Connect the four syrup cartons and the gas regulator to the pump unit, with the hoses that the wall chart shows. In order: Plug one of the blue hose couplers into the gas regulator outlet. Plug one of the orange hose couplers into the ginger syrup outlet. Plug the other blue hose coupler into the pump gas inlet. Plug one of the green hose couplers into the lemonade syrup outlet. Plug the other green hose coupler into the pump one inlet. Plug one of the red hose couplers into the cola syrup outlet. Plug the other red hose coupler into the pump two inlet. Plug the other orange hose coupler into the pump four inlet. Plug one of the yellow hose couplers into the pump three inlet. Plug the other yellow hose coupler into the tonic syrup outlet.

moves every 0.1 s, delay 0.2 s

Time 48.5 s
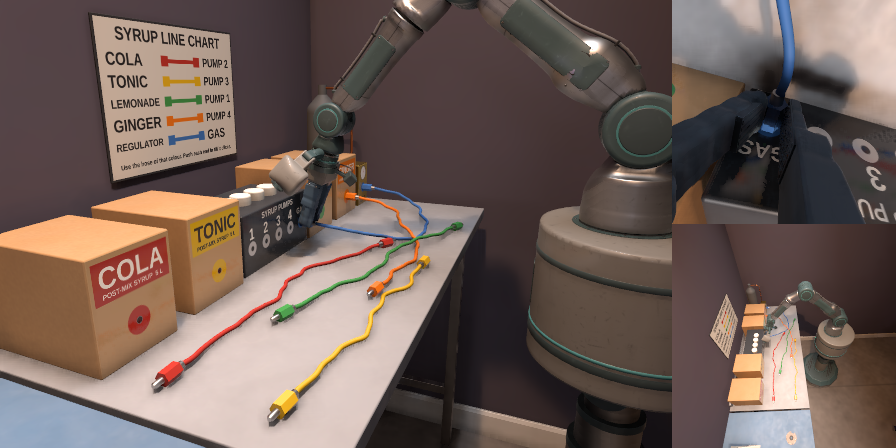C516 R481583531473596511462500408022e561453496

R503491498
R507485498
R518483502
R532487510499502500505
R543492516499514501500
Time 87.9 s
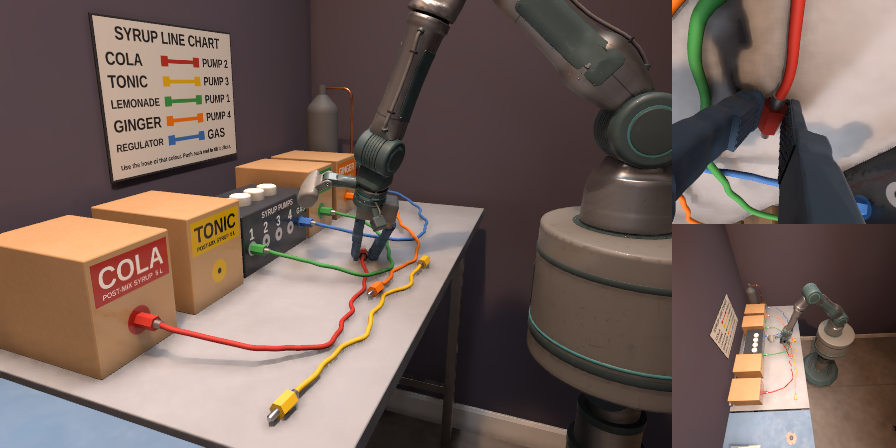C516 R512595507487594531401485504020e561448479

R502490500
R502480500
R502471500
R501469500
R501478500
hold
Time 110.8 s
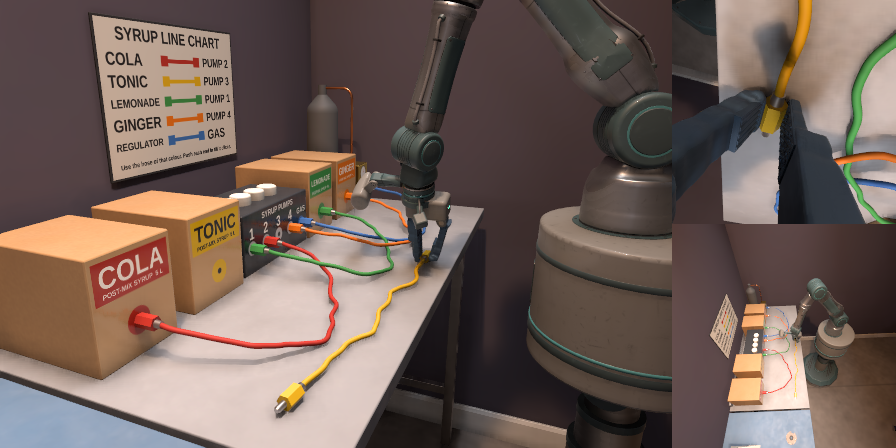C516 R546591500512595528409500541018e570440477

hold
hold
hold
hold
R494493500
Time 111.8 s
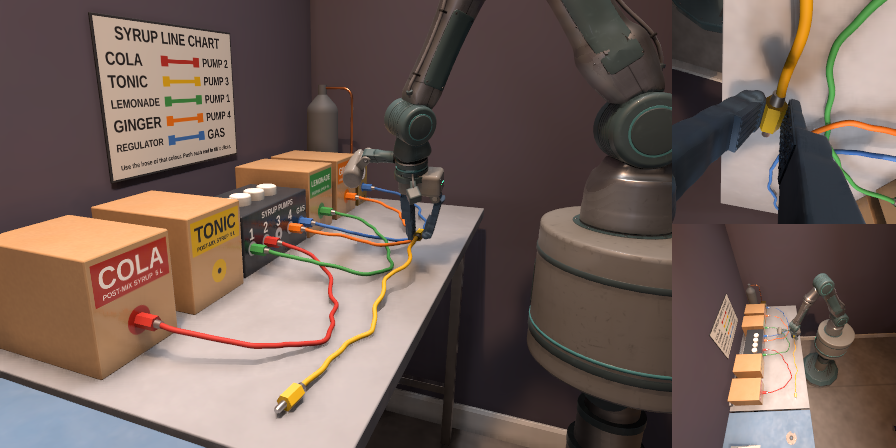C516 R540580500511596527406501535018e578434475

R458492499494468503500
R458493499494468504500
R458495500495467505500
R458496501497467505500
R458498501498467506500
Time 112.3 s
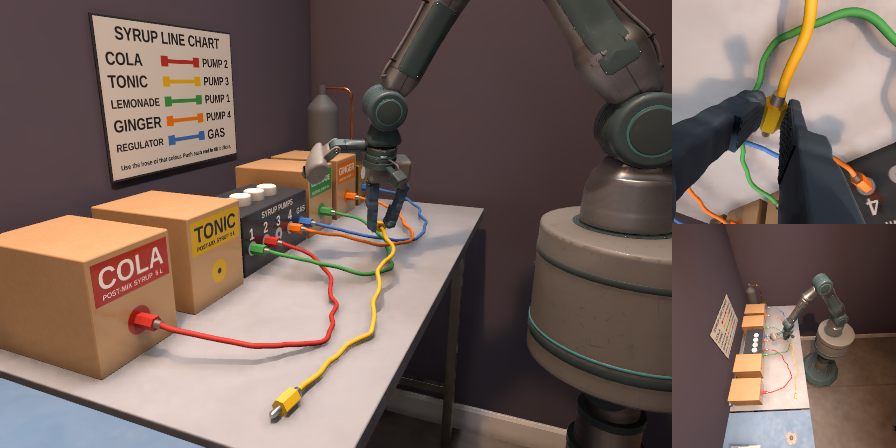C516 R518576500495598518402499480018e577435477

R458499501499468506500
R458501502500468507500
R458504502501468508500
R460509504502468509500
R463512505502470508500
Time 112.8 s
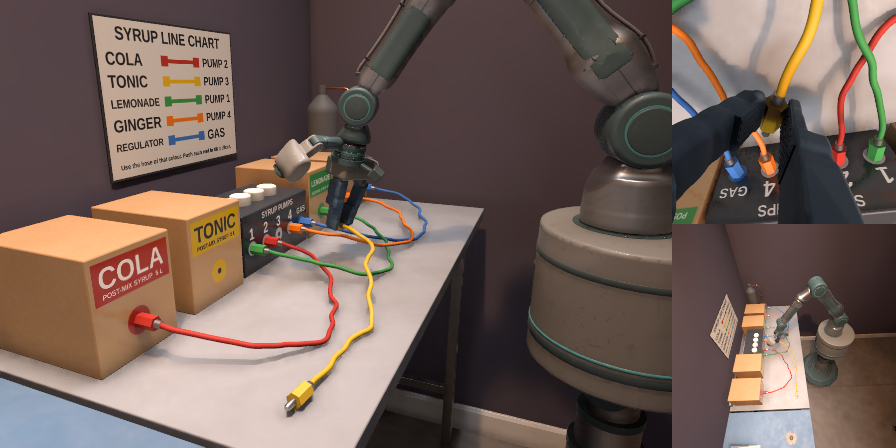C516 R496576500479598507429490430018e570440480

R472513505502480505500
R481512504
R492507502500499501500
hold
R502498501
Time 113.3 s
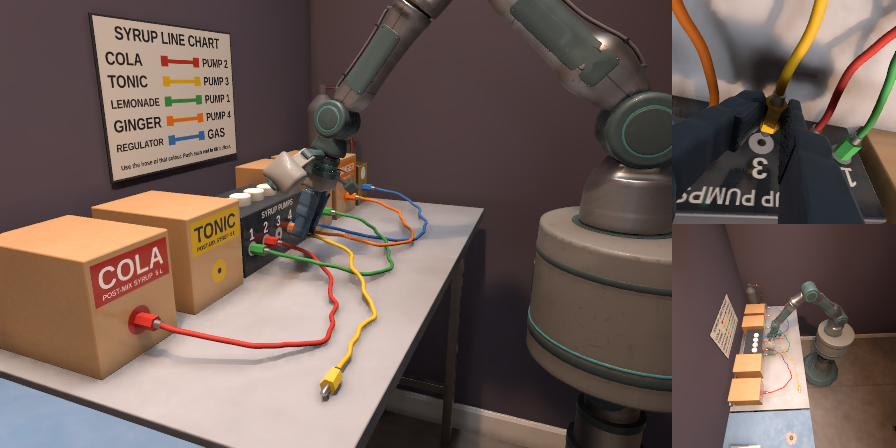C516 R479582502468595499463487408018e561449485

hold
hold
hold
hold
R500498500
R499498501
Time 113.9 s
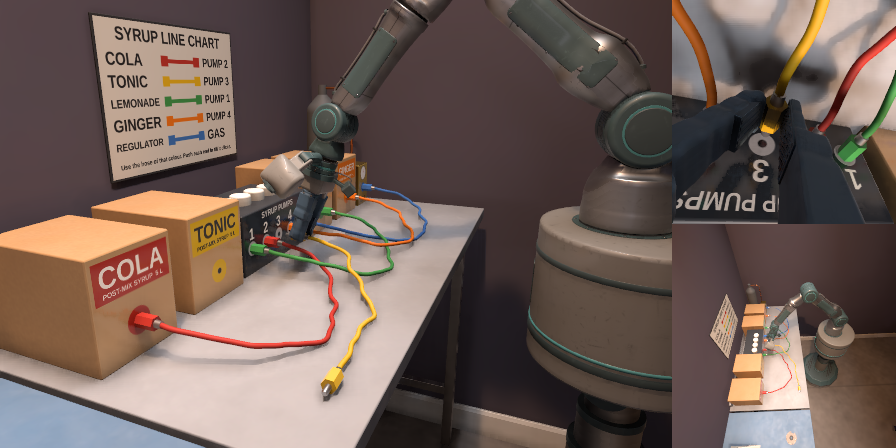C516 R478583503468595499463487408018e561450486

R497499502
R497499502
R497498502500501500500
R497498502
R497499501
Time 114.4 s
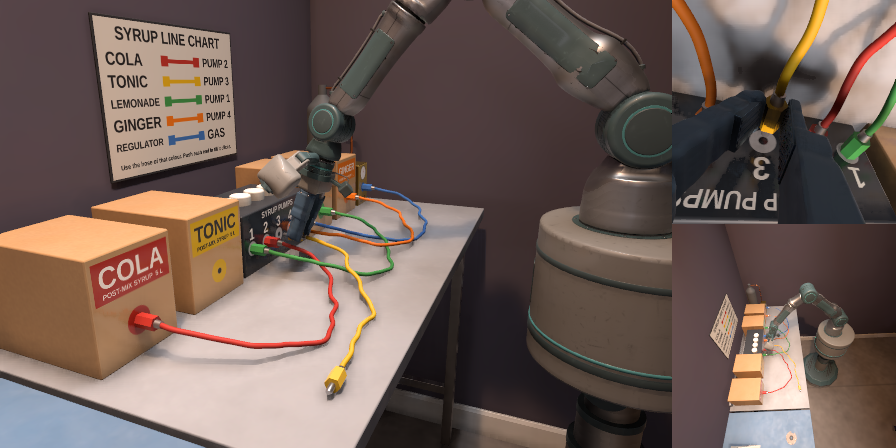C516 R476583503468595499463487408018e560451486

R497499502
R496498502
R496498502
R496498502
R497498502
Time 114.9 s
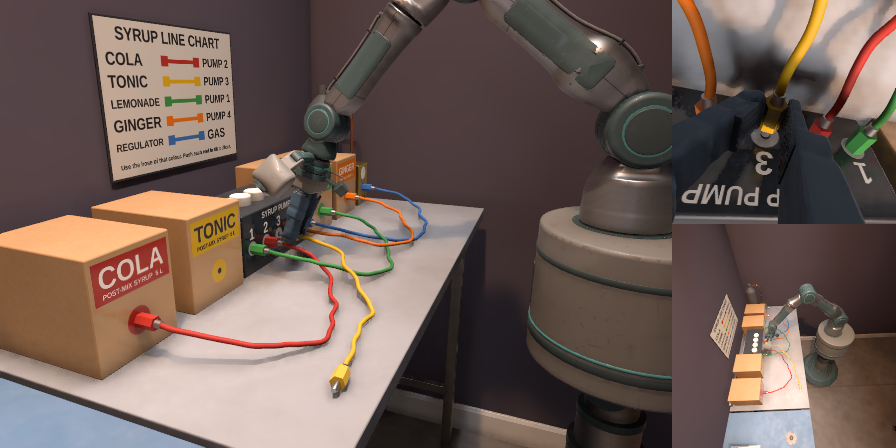C516 R474583504468595499462487408018e559452486

R496498503
R496498503500500500500
R495498503
R495498503
R495498503
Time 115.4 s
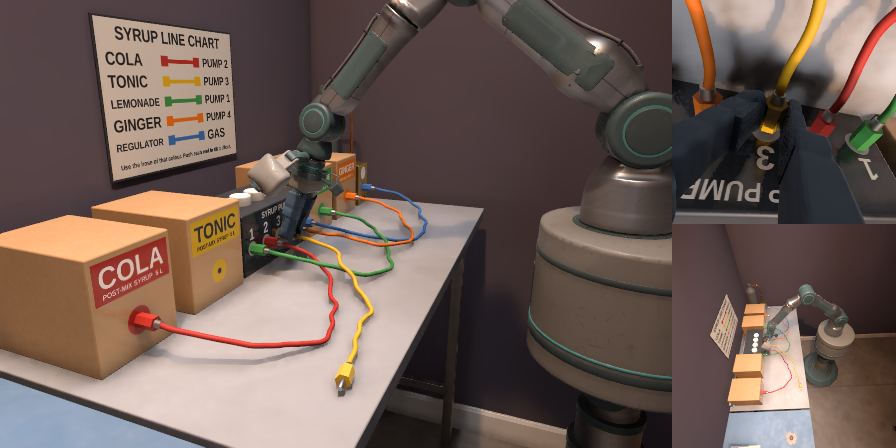C516 R472583505469595499462487408018e558454487

R493498504
R493498504
R493498504
R495498503
hold
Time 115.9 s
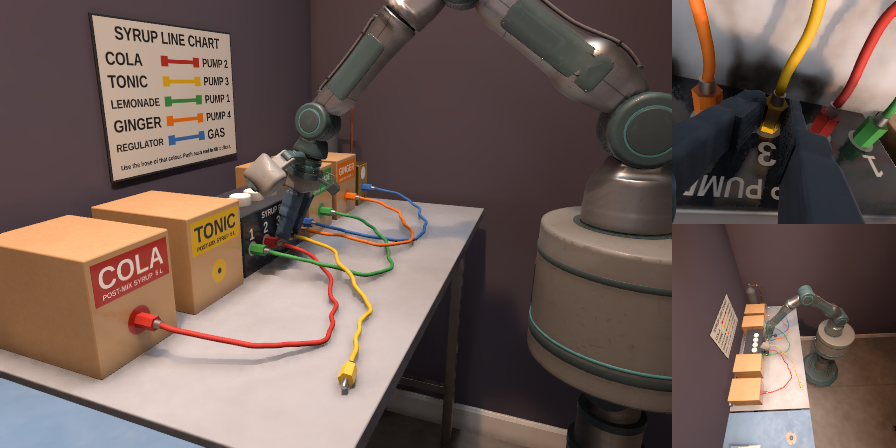C516 R470583506470595499462487408018e557455487

hold
R499498501500500501500
R501499500500500500514
R502499500500500500508
hold
hold
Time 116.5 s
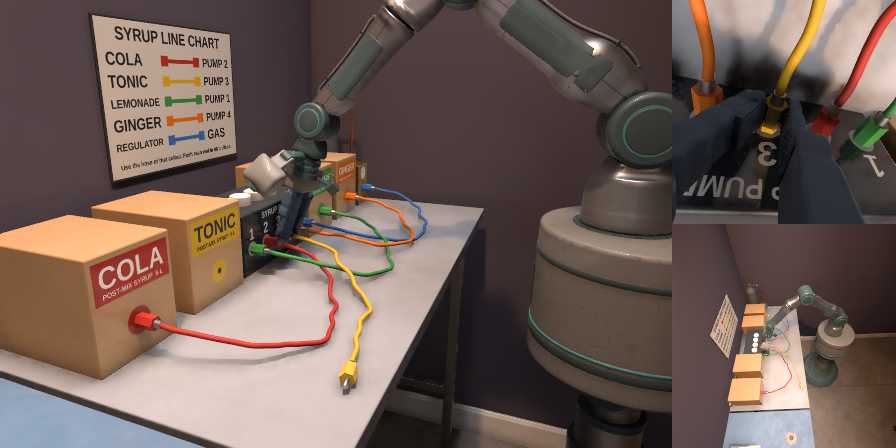C516 R470583506470595499462487409019e556455487

hold
hold
hold
hold
R502497500
R503490498
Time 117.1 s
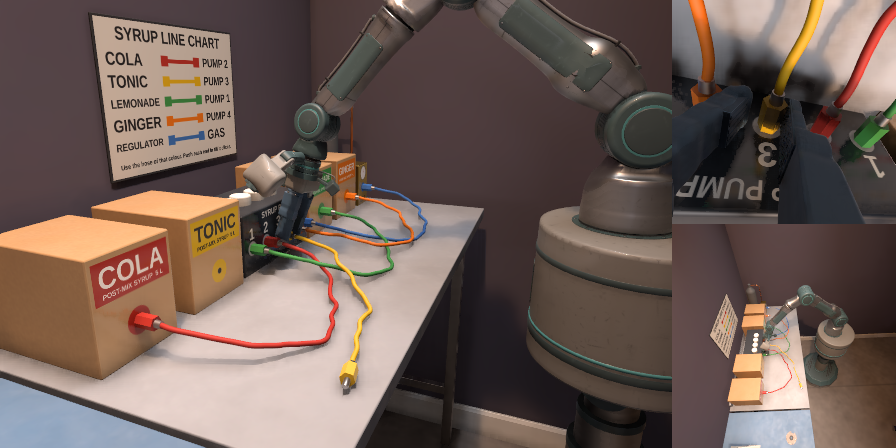C516 R470583506470595499462487409026e557455487

R505484495
R509483481
R513488466500498500504
R515492453500489500500
R516495448500479501500
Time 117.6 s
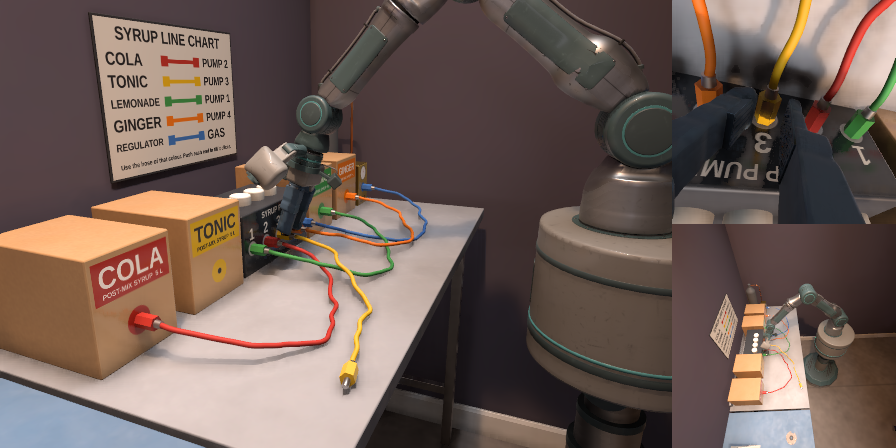C516 R472579503470595499462486409026e559451485

R518497446500473501500
R518498445499471500500
R518499444499471500500
R518500444499471500500
R519500444499472500500
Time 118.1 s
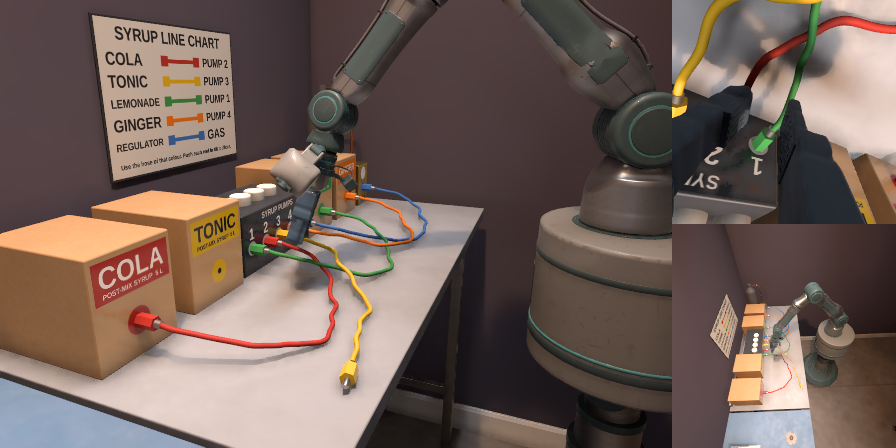C516 R480577477471595489495487401030e563445475

R519500445499472500500
R519500445499471500500
R519501445498471500500
R519501445498472500500
R519502445499472500500
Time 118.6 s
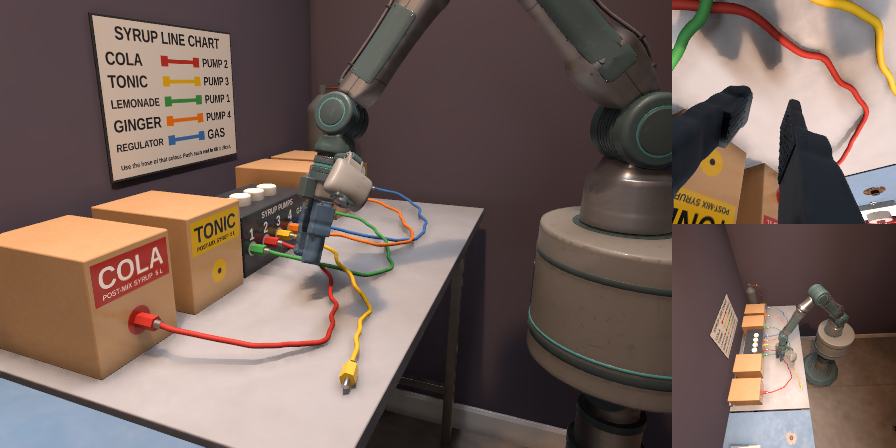C516 R489577449479595476543487411030e565443465

R519502445499471500500
R519502445499471499500
R519503446498472499500
R520504447498472499500
R520505447499472500500
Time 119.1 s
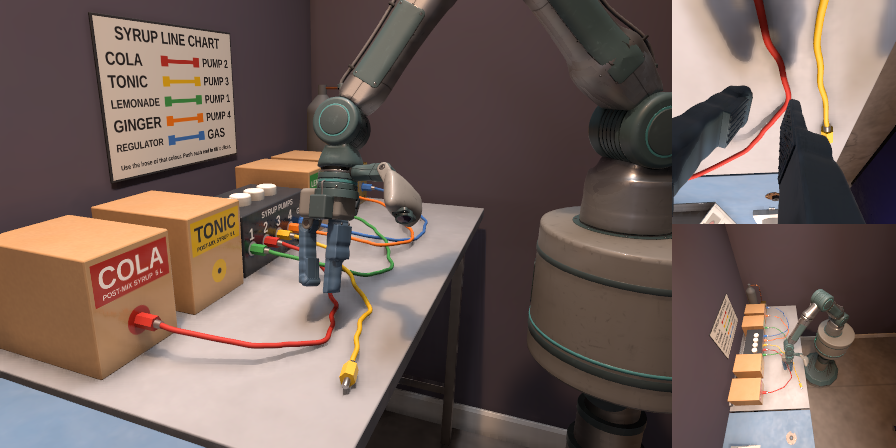C516 R498579421494595468581486443030e564445453

R518506449499474500500
R515508458499483500500
R510509471
R506505486
hold
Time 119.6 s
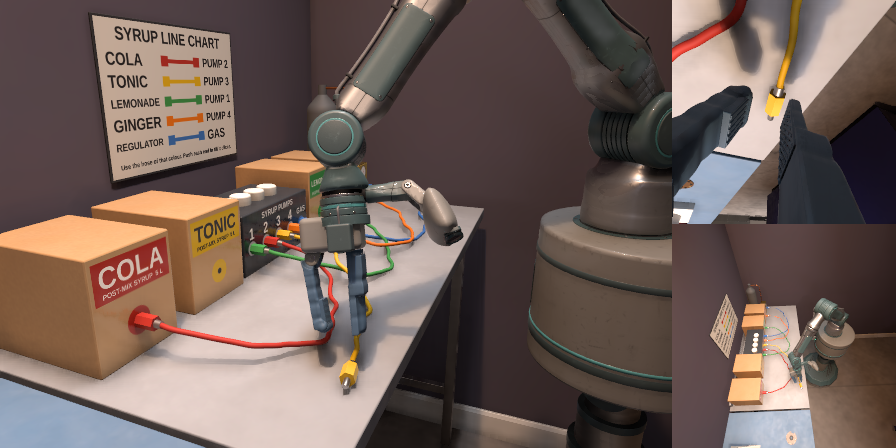C516 R507583396509594468597485483030e561451439

hold
hold
hold
R501507497500501500500
R501515495500502500500
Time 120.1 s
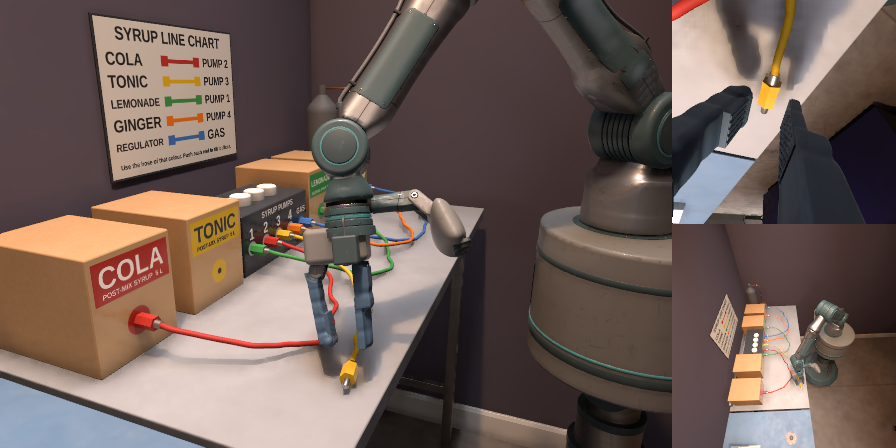C516 R508584392509594467597484483030e561452437

R501520496500502500500
R501518498
R502514500
R502510500
R501505500
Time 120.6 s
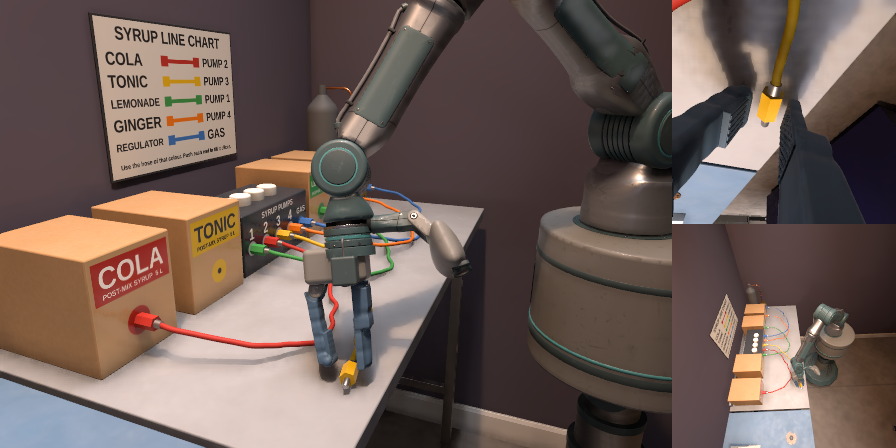C516 R508591391509594467597484481030e558456435

R501502500
hold
R502500500500500500470
hold
hold
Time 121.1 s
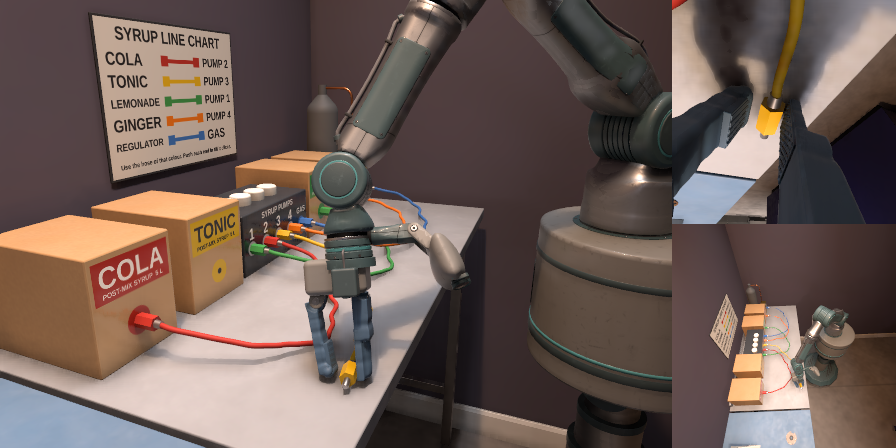C516 R508594391508594467597485481030e557458435

hold
hold
hold
R502495500
R502486500
R501475500
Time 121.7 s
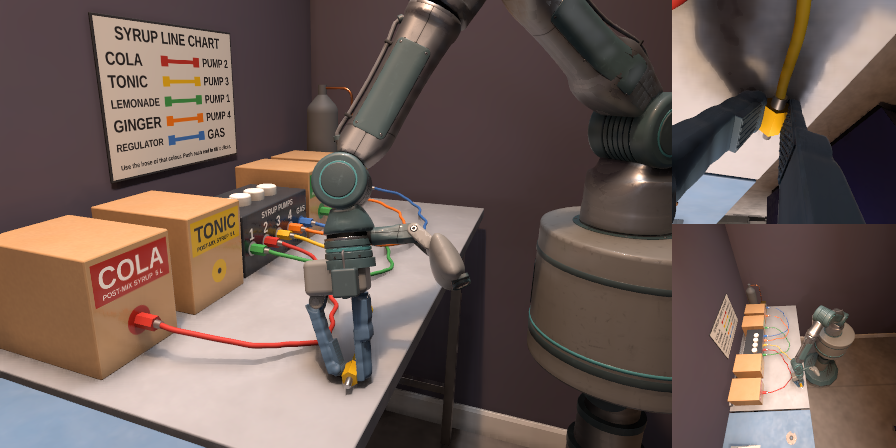C516 R508595391509594467597484481018e557458435

R501467501
R502472501
R501484500
hold
hold
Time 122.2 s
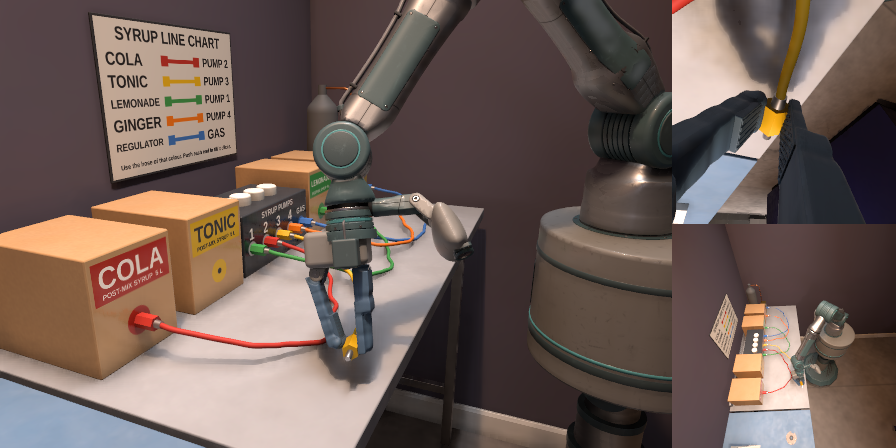C516 R508584391508594467597485481018e562451437

hold
hold
R497494507
R491489514500502500500
R483487523500512501500
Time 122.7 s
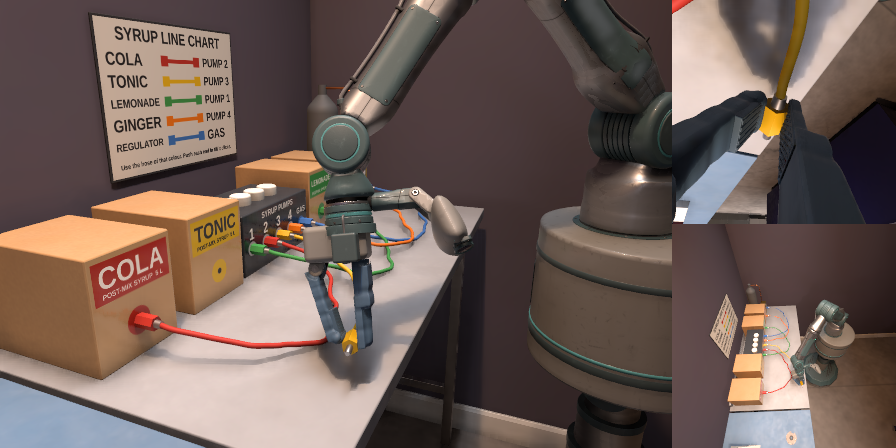C516 R508583391509594467597484481018e562451437

R479488529501524502500
R476489533502530503500
R475491533503531503500
R475493533503531502500
R474494533503531502500
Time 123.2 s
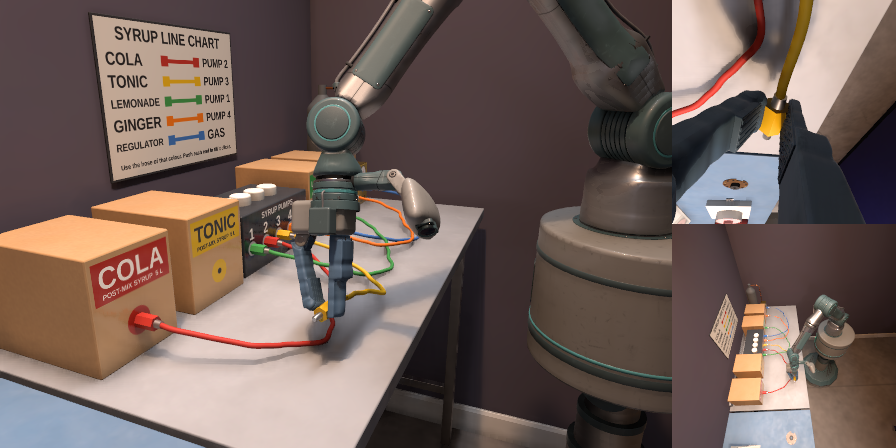C516 R497578404496594467586487451018e563447444

R474495534503531502500
R474496534503531502500
R474497533503532502500
R474498533503532502500
R474499534503531501500
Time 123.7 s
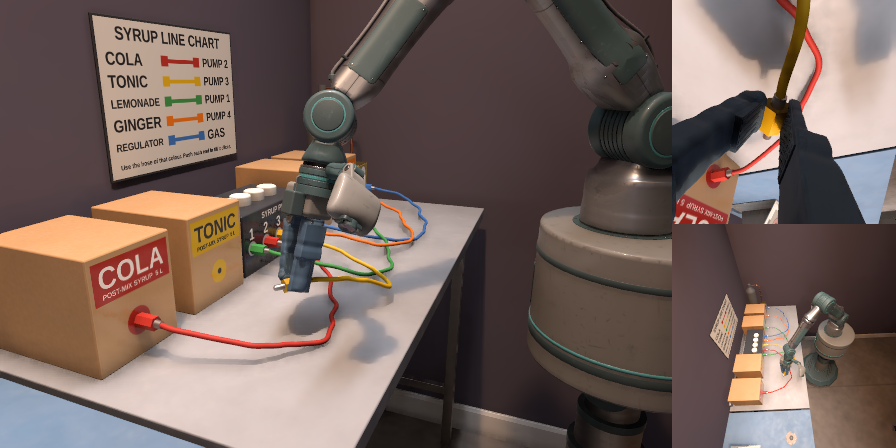C516 R484576421479595479547491412018e563446449

R474501534503531500500
R474503533504531500500
R474506531504531500500
R474509529504531499500
R475513527503530499500
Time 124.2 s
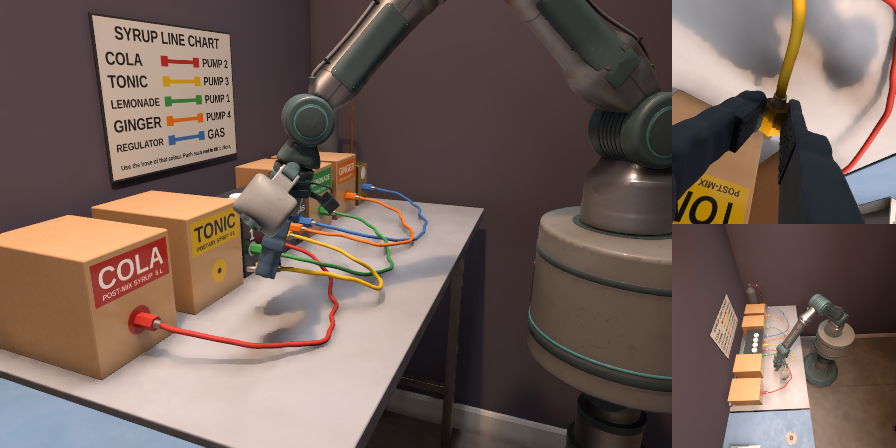C516 R470577438472596498494496400018e559450452

R479513520502519500500
R486512513501508501500
R494506506
hold
hold
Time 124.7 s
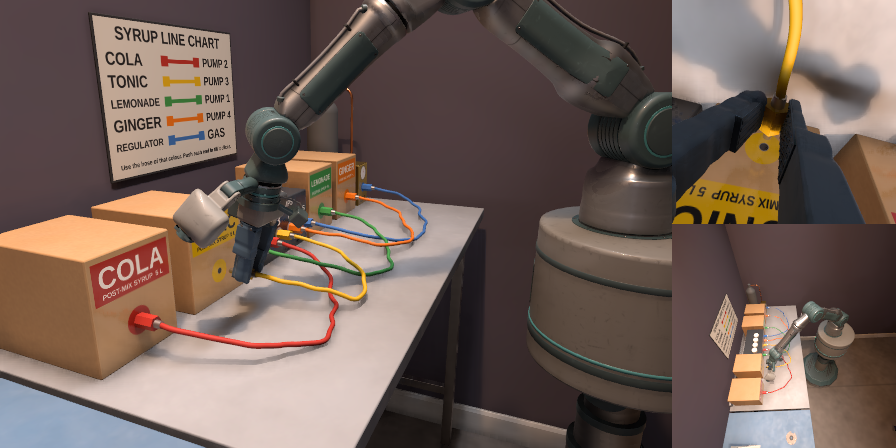C516 R459584448475596510460500408018e550461453

hold
R501499500
R500499500
R498499501
R497499501
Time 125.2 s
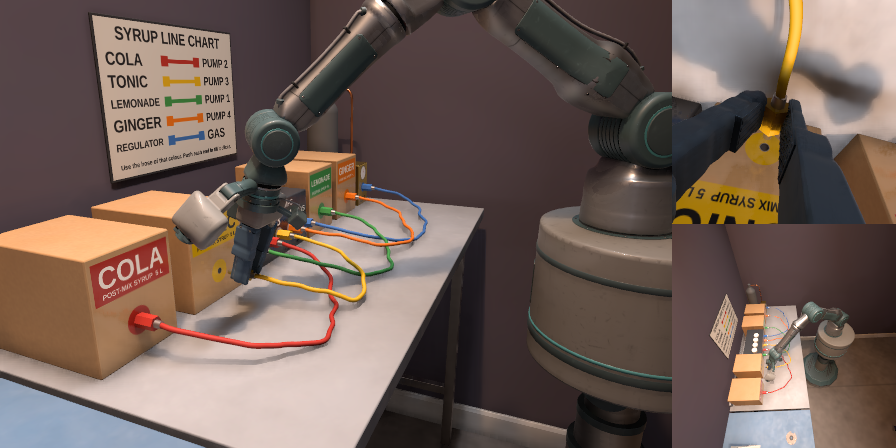C516 R458584448475596511461500408018e549462453

R496499502
R496498502
R496498502500499500500
R496498501
R497499502
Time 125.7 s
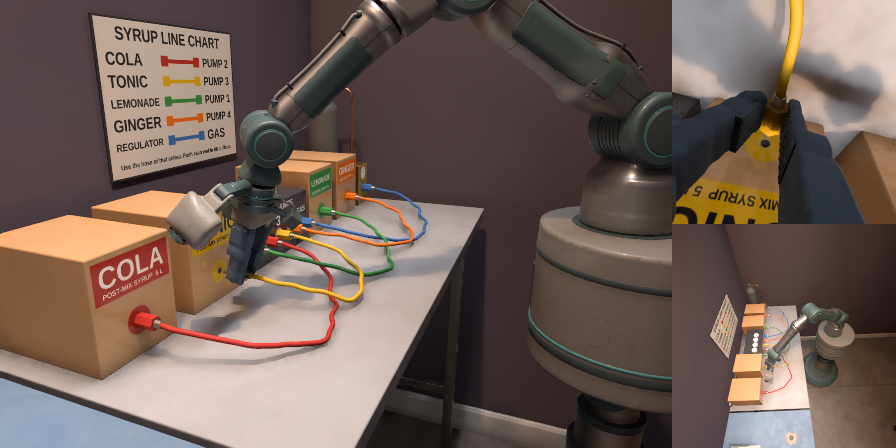C516 R456584449475596510461500408018e548463453

R497499502
R497498502
R496497502
R497498502
R496499502500500501500
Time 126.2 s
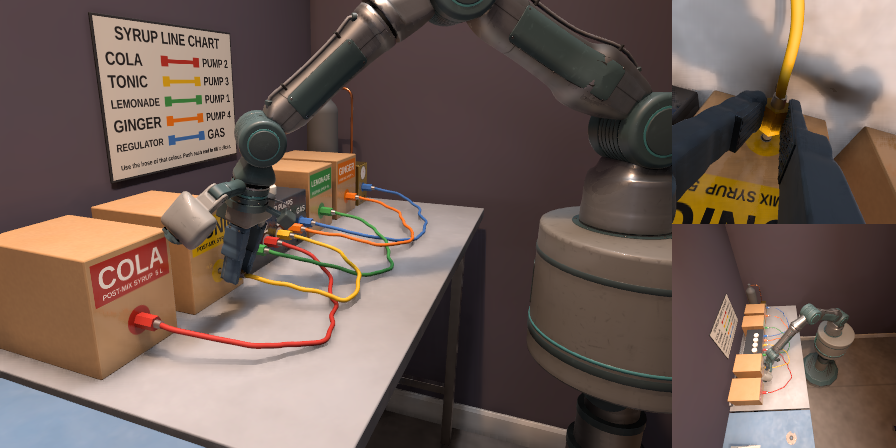C516 R453584450475596510462500408018e547465454

R496499502
R495499503
R495499503
R495499503
R494499503
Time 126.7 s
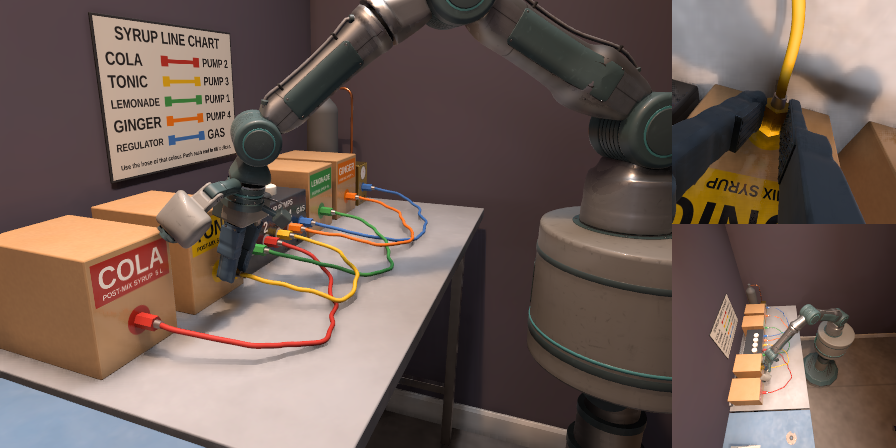C516 R452584451475596510461500408017e546466454

R493499503
R493499503
hold
hold
R498499501500500500500
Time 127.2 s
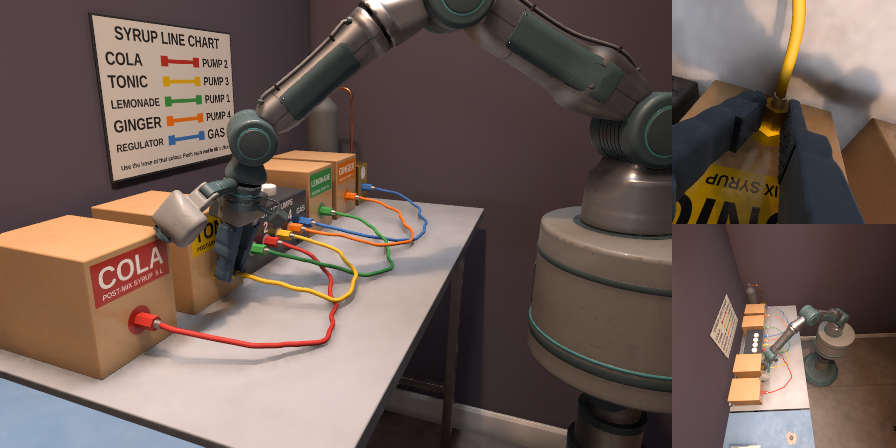C516 R450584451475596511461500408017e545468455

R501499500500500500515
R501499499500500500508
R502499500
hold
R502497500
R503491498
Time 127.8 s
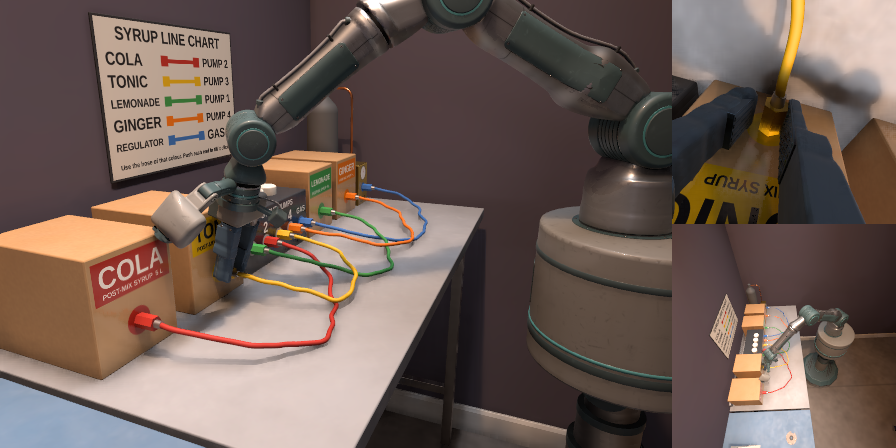C516 R450584451475596511461500408026e545468454

R505482496
R509469495
R514460494500500500519
R519452492
R523449490
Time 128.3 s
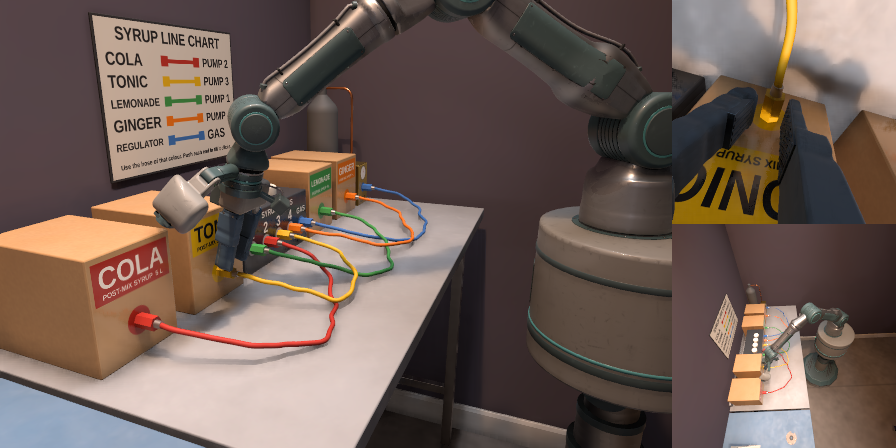C516 R452576450475596511461500408026e548464454

R525448489
R526451489
R523463491500500499500
R519476493
R511489496
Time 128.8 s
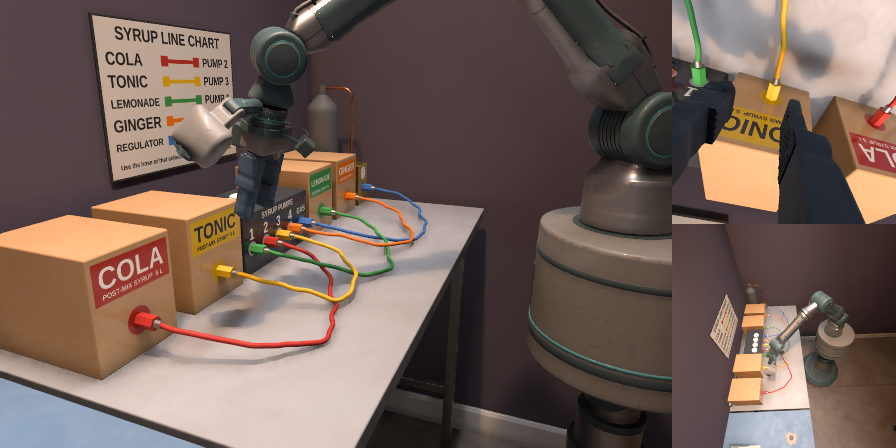C516 R463552445475596511461500408045e562446453

hold
R502499500
hold
hold
hold
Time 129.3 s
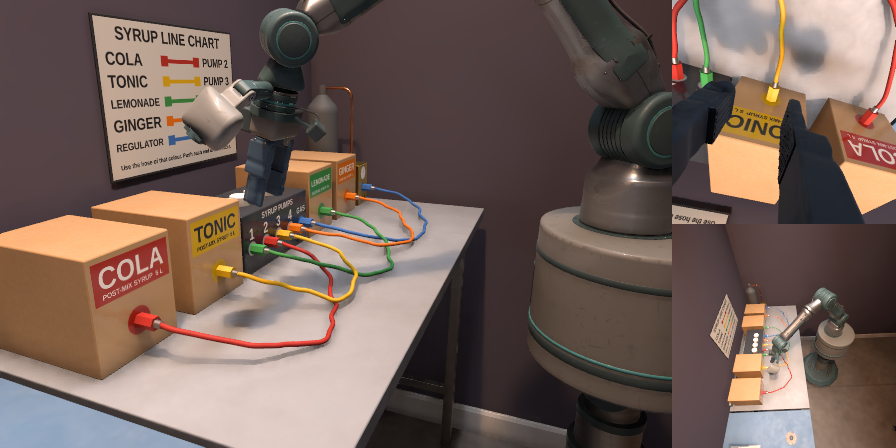C516 R467548443476596511461500408045e567442453

hold
R502498499
hold
hold
hold
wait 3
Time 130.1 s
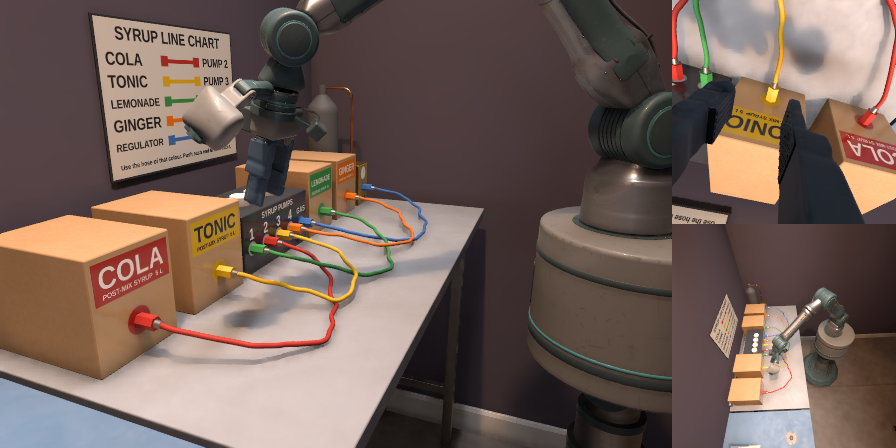C516 R467548443476596511461500408045e567442453

hold
hold
hold
hold
hold
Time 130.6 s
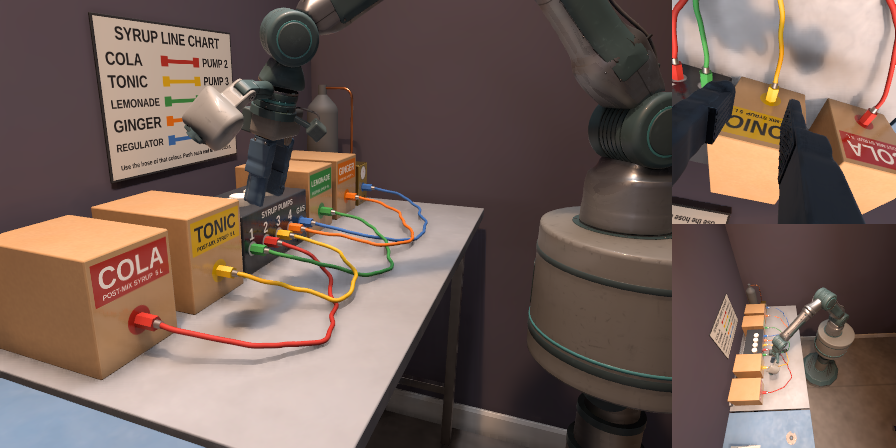C516 R467548443476596511461500408045e567442453

done
